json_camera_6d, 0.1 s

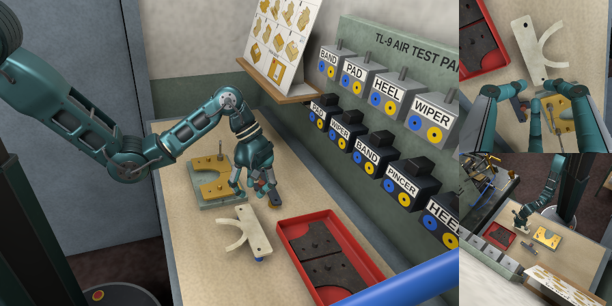R 55 93 771, -1 82 57, -85 -31 42, 33, tips 0 -25 153, 21 12 152, -22 13 153. Base. Camera 655, 1 -82 -57
{"arm": {"position": [0.055, 0.093, 0.771], "rotation": [-0.521, 0.484, -0.703, -0.853, -0.309, 0.420], "gripper": 0.033, "thumb": [0.000, -0.025, 0.153], "index": [0.021, 0.012, 0.152], "middle": [-0.022, 0.013, 0.153]}, "base": [0.000, 0.000, 0.000]}

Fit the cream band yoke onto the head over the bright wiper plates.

{"arm": {"position": [0.064, 0.131, 0.766], "rotation": [-0.628, 0.440, -0.642, -0.778, -0.366, 0.510], "gripper": 0.033, "thumb": [0.000, -0.025, 0.153], "index": [0.021, 0.012, 0.152], "middle": [-0.021, 0.013, 0.153]}, "base": [0.000, 0.000, 0.000]}
